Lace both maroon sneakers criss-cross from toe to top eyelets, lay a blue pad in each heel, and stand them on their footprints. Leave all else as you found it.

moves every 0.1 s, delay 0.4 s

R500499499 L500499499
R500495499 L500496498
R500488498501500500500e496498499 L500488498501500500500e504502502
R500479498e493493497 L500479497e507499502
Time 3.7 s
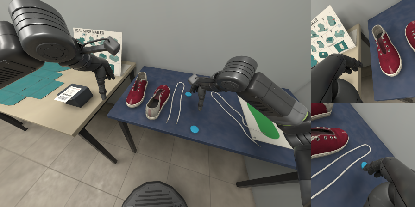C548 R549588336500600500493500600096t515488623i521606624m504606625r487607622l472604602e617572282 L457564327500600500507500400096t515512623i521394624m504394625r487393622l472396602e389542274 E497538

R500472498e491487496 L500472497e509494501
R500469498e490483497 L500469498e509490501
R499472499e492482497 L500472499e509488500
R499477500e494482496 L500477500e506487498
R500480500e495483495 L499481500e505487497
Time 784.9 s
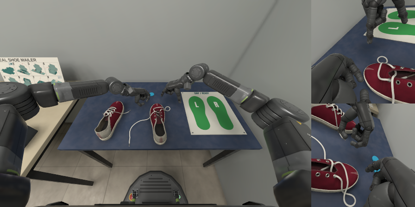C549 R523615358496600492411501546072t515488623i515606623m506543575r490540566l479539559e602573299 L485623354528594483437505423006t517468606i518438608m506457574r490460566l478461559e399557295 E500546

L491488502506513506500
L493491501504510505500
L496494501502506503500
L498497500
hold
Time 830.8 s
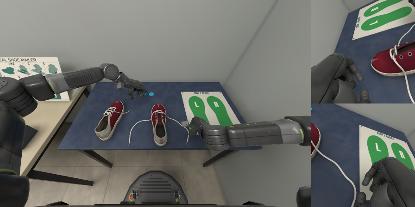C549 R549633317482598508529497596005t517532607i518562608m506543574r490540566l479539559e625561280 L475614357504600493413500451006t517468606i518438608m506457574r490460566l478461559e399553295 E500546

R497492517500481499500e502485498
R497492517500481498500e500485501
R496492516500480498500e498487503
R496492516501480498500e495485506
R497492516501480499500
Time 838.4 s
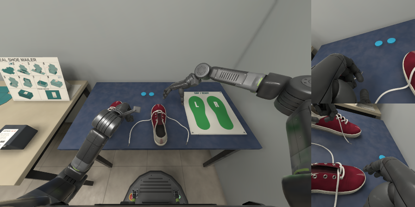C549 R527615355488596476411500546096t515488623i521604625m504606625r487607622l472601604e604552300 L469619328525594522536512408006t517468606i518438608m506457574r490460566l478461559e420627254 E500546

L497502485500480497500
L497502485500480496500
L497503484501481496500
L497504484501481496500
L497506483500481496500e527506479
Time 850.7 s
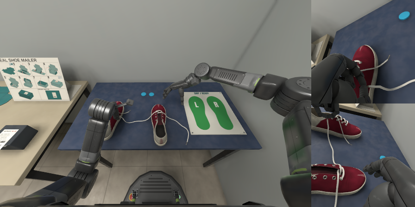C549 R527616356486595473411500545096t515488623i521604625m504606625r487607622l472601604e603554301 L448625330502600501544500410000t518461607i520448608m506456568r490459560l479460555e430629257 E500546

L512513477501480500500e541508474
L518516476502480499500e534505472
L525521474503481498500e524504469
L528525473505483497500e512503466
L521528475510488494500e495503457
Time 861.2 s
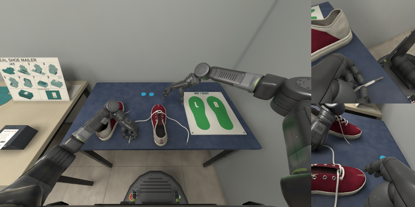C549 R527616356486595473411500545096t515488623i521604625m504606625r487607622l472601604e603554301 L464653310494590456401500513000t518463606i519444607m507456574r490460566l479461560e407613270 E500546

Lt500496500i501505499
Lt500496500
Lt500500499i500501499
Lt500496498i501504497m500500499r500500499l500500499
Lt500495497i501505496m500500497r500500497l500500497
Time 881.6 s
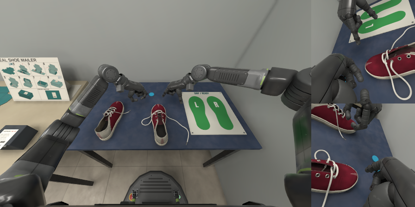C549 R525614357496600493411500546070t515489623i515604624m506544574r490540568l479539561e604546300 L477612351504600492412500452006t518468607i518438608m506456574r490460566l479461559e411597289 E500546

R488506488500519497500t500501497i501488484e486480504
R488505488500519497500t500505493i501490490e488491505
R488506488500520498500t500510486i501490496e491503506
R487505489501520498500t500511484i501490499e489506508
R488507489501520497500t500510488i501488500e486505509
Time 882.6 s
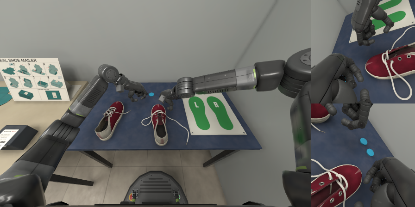C549 R515621347501600495451505587022t516517608i517565608m506544574r490540566l478539560e594536304 L477612351504600492412500452006t518468607i518438608m506456574r490460566l479461559e411596289 E500546

R489509489500518497500t500498499i501496498m500500499r500501499l500501498e474505510
R492515491500513498500t500498500i500499500m500500501r500501500l501500500e475509509
R496521494500508498500t501502500 Le499499501
R500523496500504499500m500500501r500500501l500500501
R501518498t500504500
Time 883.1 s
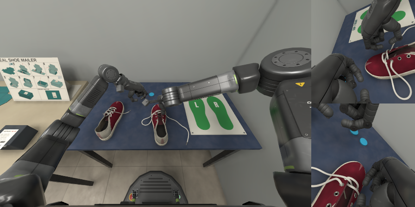C549 R509624342503600495483505598008t517530606i518562608m506543574r490540566l478539560e584539308 L478612351504600492412500452006t518468607i518438608m506456574r490460566l479461559e411597289 E500546

R502512498t500501500i500498499m500500499r500500499l500500499
Rt500502500i500500499r500499500l501500500
Rt500501500r500499500
Ri500501500m500500501r500500501
hold
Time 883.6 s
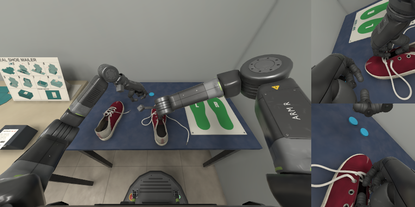C549 R508634340505600494494506600006t518531606i518561608m506543575r490540566l478539560e576545311 L478612351504600492412500452006t518468607i518438608m506456574r490460566l479461559e411596289 E500546

Rr500501500
hold
R501499499
hold
R501499499
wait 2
R501502499
R501504498
R501506498500501500500
R501506498
R501504498
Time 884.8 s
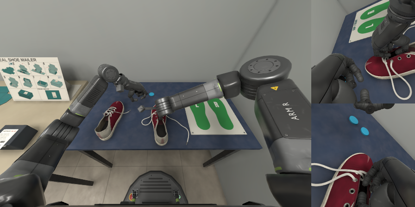C549 R508634340505600494493506600005t518533606i518561607m506543575r490540566l479539560e577546311 L478612351504600492412500452006t518468607i518438608m506456574r490460566l479461559e411596289 E500546

hold
R502502498
Ri499500501
hold
Rt500505500i500496501
Ri501495500
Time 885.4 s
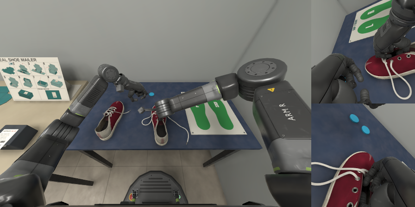C549 R508637339505600495494506600004t518533606i518561607m506543574r490540566l479539560e576547312 L478612351504600492412500452006t518468607i518438608m506456574r490460566l479461559e411596289 E500546

Ri501495500
Ri501494500
Ri500495500
Rt500501500i501495499
Rt500502500i501495498
Rt500504500i501495498
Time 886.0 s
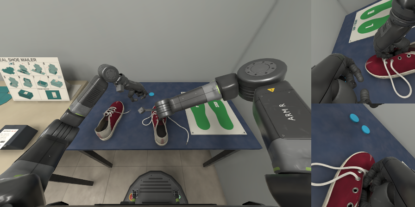C549 R508637339505600495494506600000t518537606i519557608m506543573r490540566l479539560e576548312 L478612351504600492412500452006t518468607i518438608m506456574r490460566l479461559e411596289 E500546

Rt500504500
Rt500505500i500499500
Rt500502498i500497498m500501501r500500499l500500499
Rt501504497i501494496m500501498r500500497l500500498
R501498499t501504497m500500497l500500497
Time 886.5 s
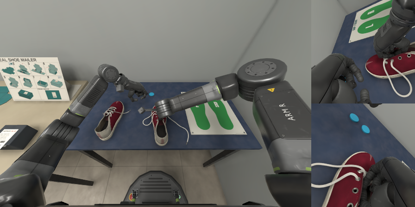C549 R508637339505600494494506600000t518538607i520551608m506543573r490540566l479539560e576548312 L478612351504600492412500452006t518468607i518438608m506456574r490460566l479461559e411596289 E500546

R501494499500499501500m500500497r500500497
R501488500t500504498i500496497m500500497r500500497l500500497
R501483501t500503498m500500497r500500497
R501485501r500501498l500501498
R501491500m500500499
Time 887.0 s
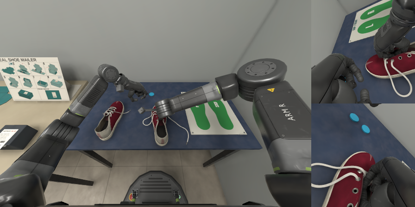C549 R508637339505600494494506600000t518539607i520551609m506544571r490540564l479539558e576548312 L478612351504600492412500452006t518468607i518438608m506456574r490460566l479461559e411596289 E500546

hold
Ri501496498
hold
R500499499
R501497500501499499500
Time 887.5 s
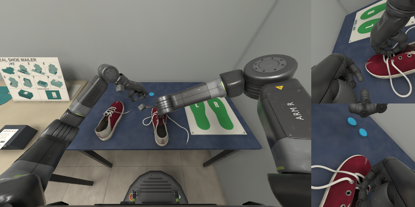C549 R509632340504600494493506600000t517539607i519551608m506544568r491541560l479540555e578545311 L478612351504600492412500452006t518468607i518438608m506456574r490460566l479461559e411596289 E500546

R503493501501497498500e499491499
R506489503502494495500
R510488506503490492500
R512490508505486490500t500504498
R514491510505485489500
R515491510505485489500
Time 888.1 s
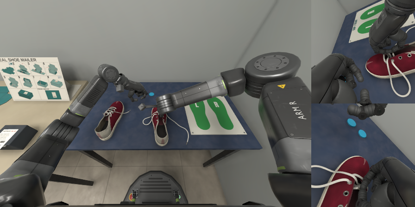C549 R509630340506600496491505599000t518538607i520551608m506544568r491541560l479540554e578543311 L478612351504600492412500452006t518468607i518438608m506456574r490460566l479461559e411596289 E500546

R516490511505485489500
R516488513505484490500r499500499e512495495
R517485518504485492500e519497493
R518482522503487495500m500500499
R519479525502489498500
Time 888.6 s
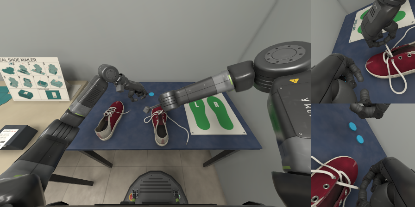C549 R516625346524597507468501595000t518538607i520551608m506544568r491541560l479540554e580537309 L478612351504600492412500452006t518468607i518438608m506456574r490460566l479461559e411596289 E500546

R518479525500491499500r500501499l500500499
R517479526500491500500t500505498i500496497e521498490
R517479526500491500500e520502491
R517479526500491501500i501495497m500501499e514497492
R517478526500491500500t501505497r500500499l501501499e509493493
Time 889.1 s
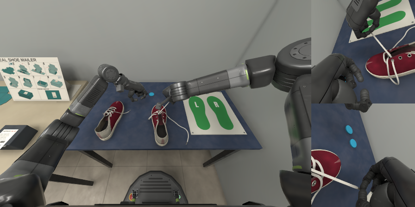C549 R525617357530593519447500585000t518538607i520551609m506544567r490541560l479540554e588533306 L478612351504600492412500452006t518468607i518438608m506456574r490460566l479461559e411596289 E500546

R517479526500491500500m500501498e506492494
R517480526500491500500r500501499
R517479526501491500500
R516479525501491500500
R515482521500494500500r500500499 L500499499
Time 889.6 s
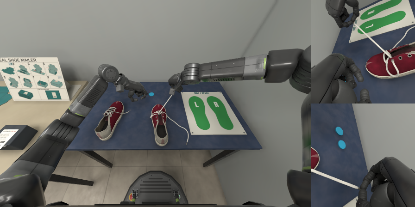C549 R533607371527594523435500576000t517539607i519551609m506545566r490542559l479541553e596530301 L477612351504600492412500452006t518468607i518438608m506456574r490460566l479461559e411596289 E500546

R513485517500496500500
R511487513
R509489509
R505494504
hold
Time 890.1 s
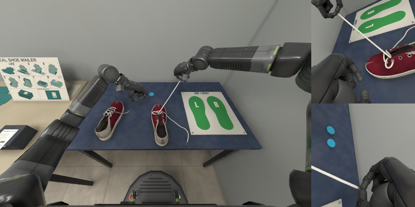C549 R540598383523594526426500567000t517539607i519551609m507545565r490542558l479541553e598530300 L477612351504600492412500452006t518468607i518438608m506456574r490460566l479461559e411596289 E500546

hold
hold
hold
hold
R499499499
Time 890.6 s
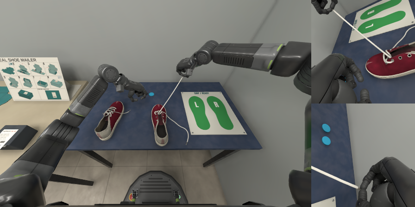C549 R543595387523594527425500566000t517539607i519551609m507545565r490542558l479541552e598531300 L477612351504600492412500452006t518468607i518438608m506456574r490460566l479461559e411596289 E500546

hold
R499499498
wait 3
R502497502
R504495504
R505494505
R505493505
R506493506499500499500
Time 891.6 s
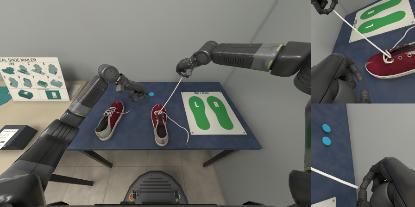C549 R543595387523594527425500566000t517539607i519551609m507545565r490542558l479541552e598531300 L477612351504600492412500452006t518468607i518438608m506456574r490460566l479461559e411596289 E500546

R505494505
R503496503
hold
hold
hold
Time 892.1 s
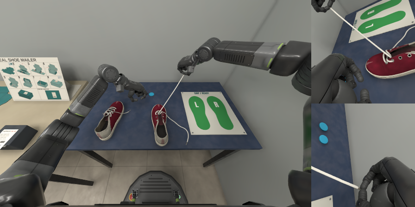C549 R545593390523594526425500566000t517539607i519551609m507545565r490542558l479541552e598532300 L477612351504600492412500452006t518468607i518438608m506456574r490460566l479461559e411596289 E500546

R497513495499500501500e499504502
R493528492498500503500e499510504
R490544488497500504500e500516504
R489550486496500505500e499522506
R489555484495500505500e498525507
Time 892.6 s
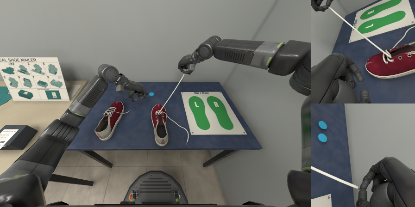C549 R546592391524594526425501566000t517539607i519551609m507545565r490542558l479541552e598532301 L477612351504600492412500452006t518468607i518438608m506456574r490460566l479461559e411596289 E500546

R491551485496502505500
R497543485497509504500e500519503
R503529486498516502500e501511501
R508518488499520501500e503507499
R510512489500521501500e503505499
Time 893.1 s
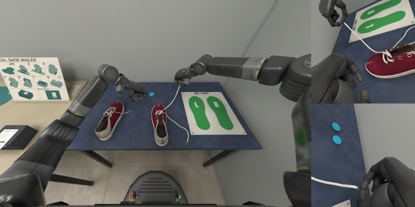C549 R541613385517596520425500566000t517539607i519551609m507545565r490542557l479541552e597540303 L477612351504600492412500452006t518468607i518438608m506456574r490460566l479461559e411596289 E500546

R511507491501521501500
R511506491501521500500
R510506491500521500500
R510506490500521501500
R508506490500521501500
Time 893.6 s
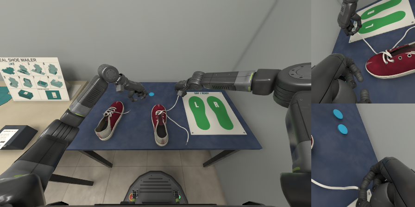C549 R543628379518598513443500582000t517539607i519551609m507545565r490542557l479541552e598546303 L477612351504600492412500452006t518468607i518438608m506456574r490460566l479461559e411596289 E500546

R507506490500521501500
R505506489500521501500e494504504
R505506489500521502500e495503503
R504505488500520502500e495504503
R504506487500520502500e495506503
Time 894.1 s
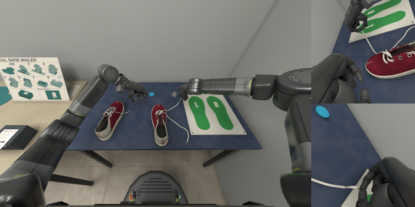C549 R548632375520598506476499597000t517539607i519551609m507545565r490542557l479541552e600549303 L477612351504600492412500452006t518468607i518438608m506456574r490460566l479461559e411596289 E500546

R503506487500520502500
R502506488501521502500
R502505488501521503500
R501506488501520503500
R500506488501520503500
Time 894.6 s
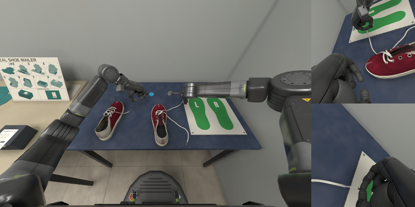C549 R551635369517598499512499599000t517539607i519551609m507545565r490542557l479541552e598551304 L477612351504600492412500452006t518468607i518438608m506456574r490460566l479461559e411596289 E500546

R499506489502520502500e490506505
R498505489502520502500
R497505490502520503500
R497505489502520503500
R496506489503520503500
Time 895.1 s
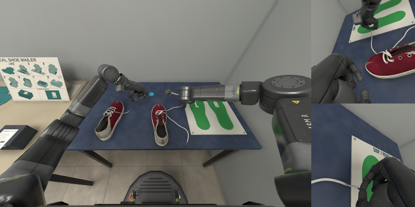C549 R552639363511599495546499589000t517539607i519551609m507545565r490542557l479541552e595556305 L477612351504600492412500452006t518468607i518438608m506456574r490460566l479461559e411596289 E500546

R496506489503520503500
R495508488504519504500e492510502
R492513486508515506500e496511500
R489517484512510507500
R492517487513505508500
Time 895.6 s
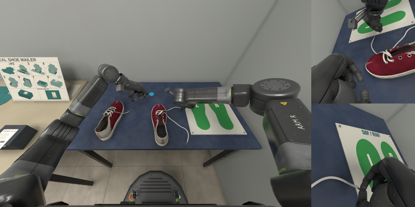C549 R550642358505600496574499568000t517539607i519551609m507545565r490542557l479541552e591560307 L477612351504600492412500452006t518468607i518438608m506456574r490460566l479461559e411596289 E500546

R497513491513502508500
R500509490510500505500
R501506486505500503500l499500500
R501503489t500502498i500499498m500500502r500499502l500499501
Rt500497499i499505499r500499504
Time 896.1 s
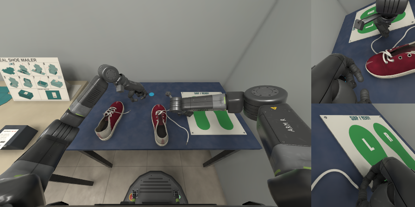C549 R546649352494599511587500549000t517539607i519551609m507545565r490542557l479541552e591567306 L477613351504600492412500452006t518468607i518438608m506456574r490460566l479461559e411596289 E500546

R500499499t500494500i499510499m500500506r500497505l500499504
Ri499510500m500499504r500499506l500499504
Rm500500503
Rt500498500m500500502r500501503
Rm500499504r500500502l501500502
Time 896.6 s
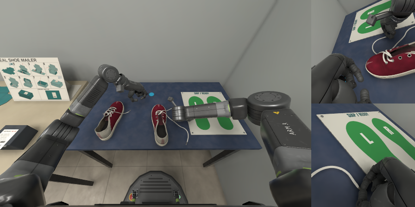C549 R546653349489597519588500548000t517539606i519552608m507545566r490541559l478540553e594570304 L477612351504600492412500452006t518468607i518438608m506456574r490460566l479461559e411596289 E500546

Rr500500501
Rm500500502
Rm500500501l500500501
hold
hold
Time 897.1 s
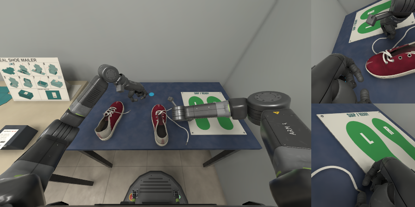C549 R546652349489598519588500548006t517532606i518562608m507544572r490540566l478539557e594570304 L477612351504600492412500452006t518468607i518438608m506456574r490460566l479461559e411596289 E500546

R501486498500497500500
R501474498500493499500e511481498
R501470498500487499500e515477496
R501475499500482499500e517479493
R500480500500480500500e518483491
R500483500500479500500e518483490
R500486500500479499500
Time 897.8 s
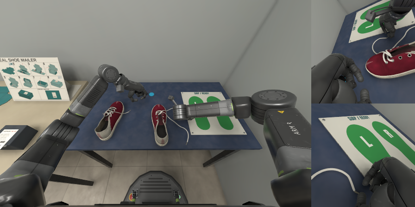C549 R546648348488598519585500552006t517532606i518562608m507543574r490540566l479539559e597566303 L477612351504600492412500452006t518468607i518438608m506456574r490460566l479461559e411596289 E500546

R500487500500480499500
R499488500500480499500
R499489501500479498500
R499490501500479498500e512489490
R499491501500480498500e512488490
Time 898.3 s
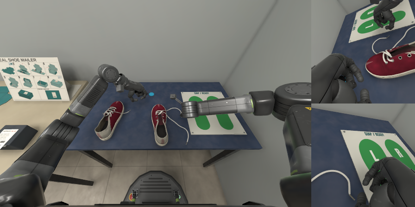C549 R546638348484598514563499577006t517532606i518562608m507543574r490540566l479539559e605557299 L477612351504600492412500452006t518468607i518438608m506456574r490460566l479461559e411596289 E500546

R498492501500480499500e510489491
R498492501501479499500e509490491
R498492501501479499500
R499491501500480498500
R499491501500480498500
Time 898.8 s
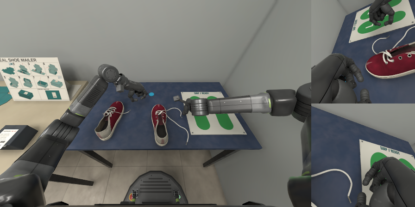C549 R546633349483598508532498595006t517532606i518562608m507543574r490540566l479539559e612552295 L477612351504600492412500452006t518468607i518438608m506456574r490460566l479461559e411596289 E500546

R498491501500479498500e509497491
R498492501500479499500e506497493
R498492501500480499500e504496495
R499491501501480498500e503496496
R499493500500479498500e504501496
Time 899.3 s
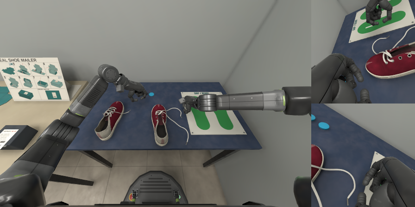C549 R545630350484599503497497600006t517532606i518562608m507543574r490540566l479539559e616547291 L477612351504600492412500452006t518468607i518438608m506456574r490460566l479461559e411596289 E500546

R498492500500479498500e503501497
R497491500500479498500e500498500
R497491500501479498500
R498492501501479498500
R498491501500479499500
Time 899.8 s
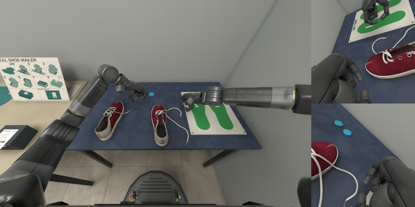C549 R544626350487599498462497592006t517532606i518562608m507543574r490540566l479539559e619546287 L477612351504600492412500452006t518468607i518438608m506456574r490460566l479461559e411596289 E500546

R497491500500479499500
R497492499500479498500
R498493500500480498500
R498494500500483499500
R498495499500488499500
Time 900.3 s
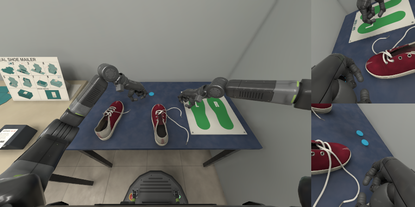C549 R544622351491599494432498574006t517532606i518562608m507543574r490540566l479539559e618544288 L477612351504600492412500452006t518468607i518438608m506456574r490460566l479461559e411596289 E500546

R499496499501492499500
R499496499501494499500
hold
hold
hold
